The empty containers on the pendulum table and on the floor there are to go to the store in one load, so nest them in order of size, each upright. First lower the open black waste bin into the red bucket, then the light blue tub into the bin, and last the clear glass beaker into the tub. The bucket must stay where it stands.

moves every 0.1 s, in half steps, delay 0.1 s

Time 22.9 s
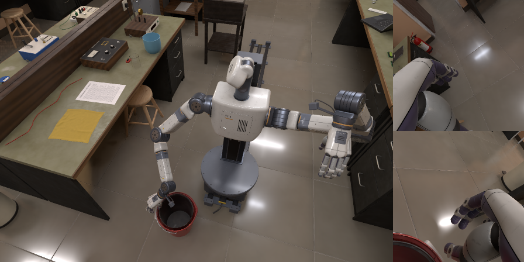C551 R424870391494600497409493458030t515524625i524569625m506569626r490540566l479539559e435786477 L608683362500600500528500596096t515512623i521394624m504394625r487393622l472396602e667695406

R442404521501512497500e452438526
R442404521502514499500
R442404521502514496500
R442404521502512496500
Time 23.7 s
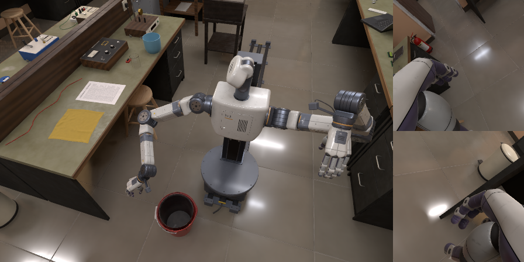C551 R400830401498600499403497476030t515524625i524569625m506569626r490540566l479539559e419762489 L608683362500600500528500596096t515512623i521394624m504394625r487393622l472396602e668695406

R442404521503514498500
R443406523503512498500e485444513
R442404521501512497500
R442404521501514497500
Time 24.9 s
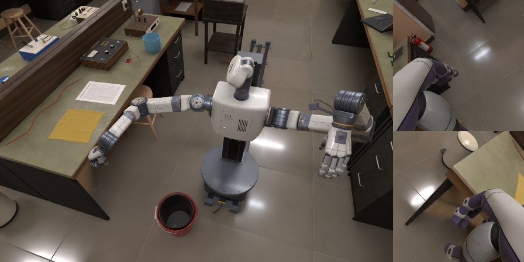C551 R364769415504600499400504504030t515524625i524569625m506569626r490540566l479539559e413740491 L608683362500600500528500596096t515512623i521394624m504394625r487393622l472396602e668695406

R442404521502514499500
R443406520500514500500
R448410519500512500500
R454422518500510500500
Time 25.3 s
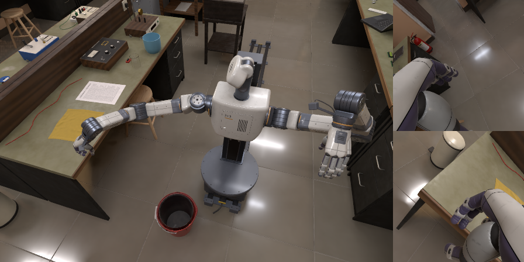C551 R352749419506600499401506514030t515524625i524569625m506569626r490540566l479539559e413738479 L608683362500600500528500596096t515512623i521394624m504394625r487393622l472396602e668695406

R466442514500508500500
R480470506
R494490502501502502500
hold
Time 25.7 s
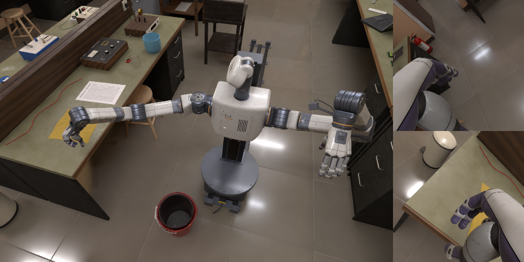C551 R345737422508600498402508519030t515524625i524569625m506569626r490540566l479539559e414731470 L608683362500600500528500596096t515512623i521394624m504394625r487393622l472396602e668695406

R500502500
hold
hold
B498500499
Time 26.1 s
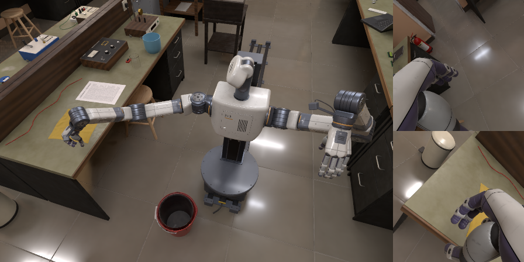C551 R345737422507600498402507519030t515524625i524569625m506569626r490540566l479539559e414731470 L608683362500600500528500596096t515512623i521394624m504394625r487393622l472396602e668695406

B493500497
B487500493
B480500490
B474500487
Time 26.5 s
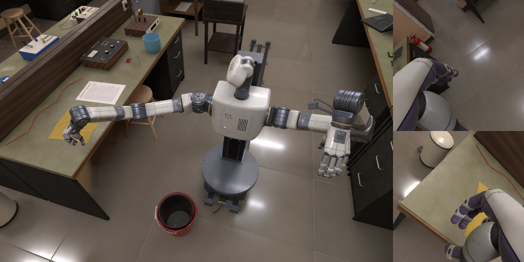C551 R345737426507600499402507520030t515524625i524569625m506569626r490540566l479539559e414731474 L608683363500600500529500596096t515512623i521394624m504394625r487393622l472396602e668695408

B467500484
B462499481
B456499478
B451498476
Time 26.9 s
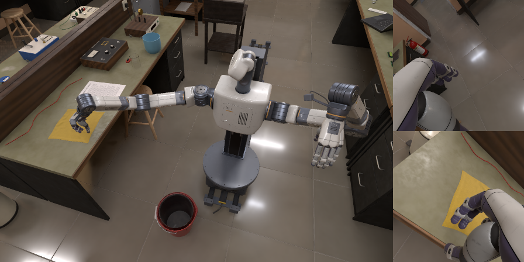C551 R346737449507600498403507525030t515524625i524569625m506569626r490540566l479539559e418731493 L606683374500600500533500594096t515512623i521394624m504394625r487393622l472396602e667695415

B446496473
B442495471
R498500501 B437494469
B434492468
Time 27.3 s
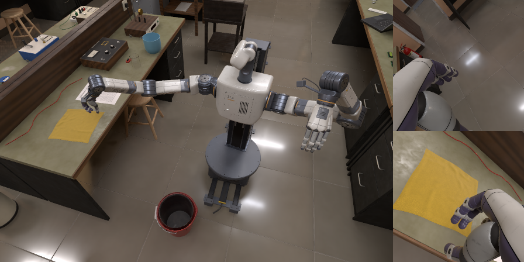C551 R349737487507600498406507532030t515524625i524569625m506569626r490540566l479539559e424731526 L602683392500600500541500591096t515512623i521394624m504394625r487393622l472396602e667695429

B432490467
B429488466
B427486464
B427484464
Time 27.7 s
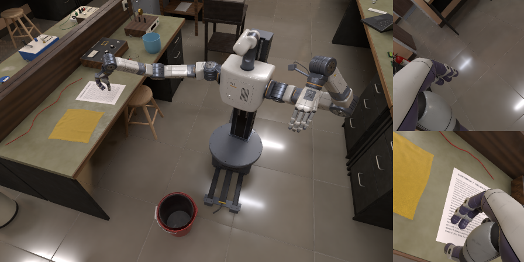C551 R355737536506600497409507541030t515524625i524569625m506569626r490540566l479539559e433731567 L598683417500600500549500587096t515512623i521394624m504394625r487393622l472396602e666695447

B426481463
B427479464
B428478463
B431477464
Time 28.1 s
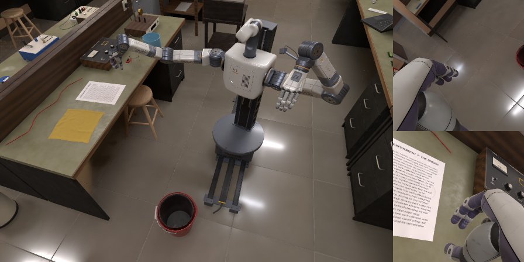C551 R364737590506600496414507550030t515524625i524569625m506569626r490540566l479539559e445731613 L593683446500600500558500581096t515512623i521394624m504394625r487393622l472396602e664695469

B433475465
B436475467
B441475469
B444474470
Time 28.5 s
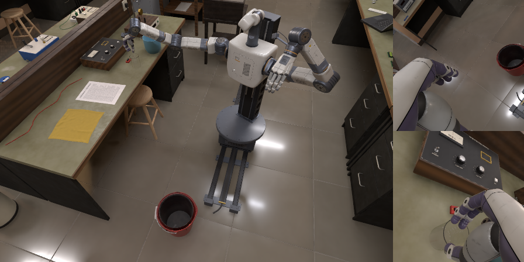C551 R375737642505600495420507559030t515524625i524569625m506569626r490540566l479539559e458731656 L588683475500600500566500575096t515512623i521394624m504394625r487393622l472396602e661695490

B449475472
B453476474
B458477476
B462479479
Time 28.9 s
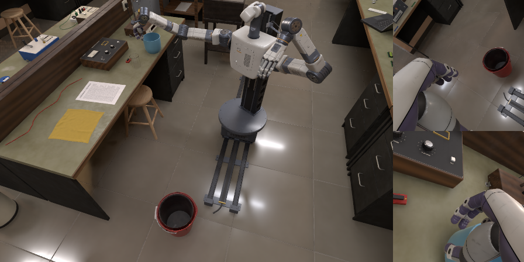C551 R386737683505600495425507565030t515524625i524569625m506569626r490540566l479539559e469731690 L584683499500600500572500569096t515512623i521394624m504394625r487393622l472396602e657695508

B468482482
B474484485
B479487487
B485490491
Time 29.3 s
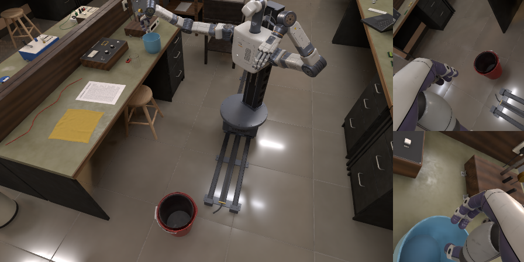C551 R394736711505600495429507570030t515524625i524569625m506569626r490540566l479539559e477731713 L581683516500600500576500565096t515512623i521394624m504394625r487393622l472396602e655695521

B490493494
hold
hold
hold
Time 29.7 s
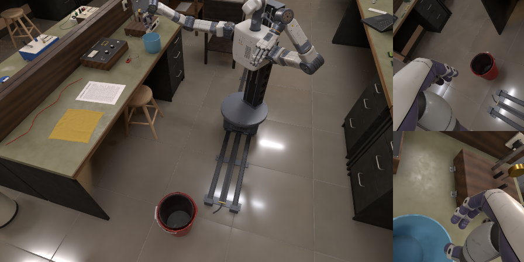C551 R396737721505600494430507571030t515524625i524569625m506569626r490540566l479539559e480731721 L580683522500600500577500564096t515512623i521394624m504394625r487393622l472396602e654695525

hold
hold
hold
hold
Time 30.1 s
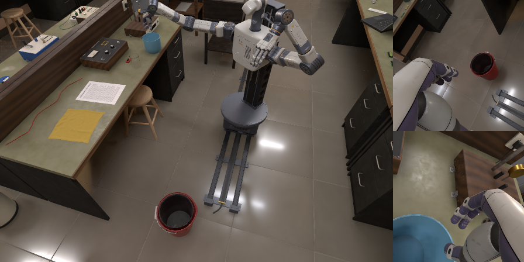C551 R396737720505600495430507571030t515524625i524569625m506569626r490540566l479539559e480731720 L580683522500600500577500564096t515512623i521394624m504394625r487393622l472396602e654695525

hold
R475520495
R454540493
R457556491
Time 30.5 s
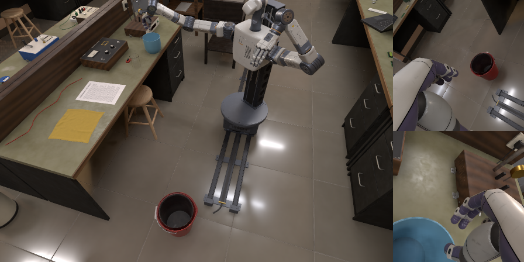C551 R393739719505600495430507571030t515524625i524569625m506569626r490540566l479539559e480730719 L580683522500600500577500564096t515512623i521394624m504394625r487393622l472396602e654695525

R474560494
R489556498
R497546499
R500526500
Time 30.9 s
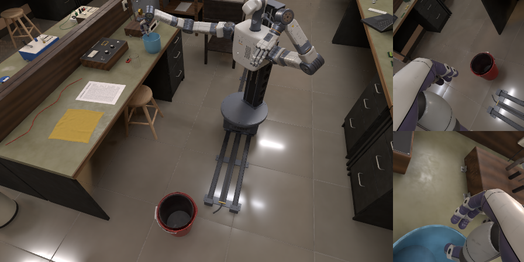C551 R388751718505600495430507571030t515524625i524569625m506569626r490540566l479539559e478733716 L580683522500600500577500564096t515512623i521394624m504394625r487393622l472396602e654695525

hold
hold
Rt500506500i500495500m500494500
hold
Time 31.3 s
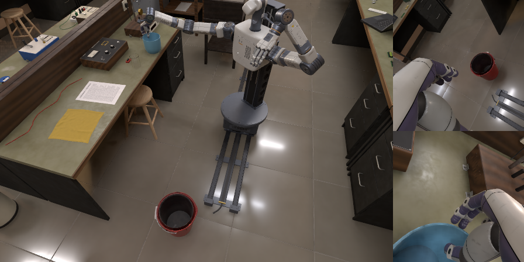C551 R388753718505600495430507571030t515524625i524569625m506569626r490540566l479539559e479736717 L580683522500600500577500564096t515512623i521394624m504394625r487393622l472396602e654695525

Rt500506500i500495500
Rt500505500i500495500m500494500
Rt500504500i500495500m500494500
Rt500505500i500495500m500494500
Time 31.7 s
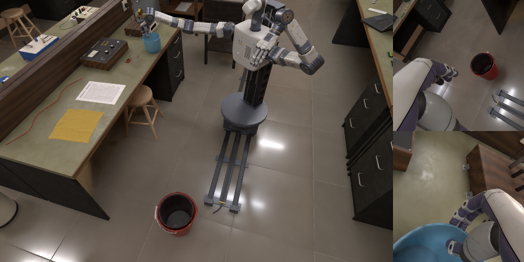C551 R388753718505600495430507571016t515531625i524563625m506561626r490540566l479539559e479735717 L580683522500600500577500564096t515512623i521394624m504394625r487393622l472396602e654695525

Rt500505500i500495500m500494500
Rt500505500i500495500m500494500
Rt500505500i500495500m500494500
Rt500505500i500495500
